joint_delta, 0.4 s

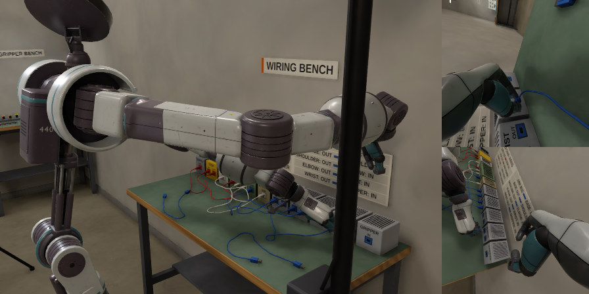R joints 88 67 -76 70 -72 61 122, 762 -584 305, 15 -13 -98, 63 77 0, 14, tips 24 34 133, 26 83 136, 9 55 93. L joints 76 -13 -99 53 27 -27 -1, 747 -432 56, 70 -1 -71, -2 100 -3, 2, tips 22 -43 153, 24 -74 155, 9 -56 79. Torso joints 558. Base. Camera -370 -1276 739, 58 77 -27, 80 -60 -2

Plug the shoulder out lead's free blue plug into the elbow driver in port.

R499500500499500500499499t500499500i499499500m500500500 L494499506495496502494499t502493498i501508498m500500501 B500500500
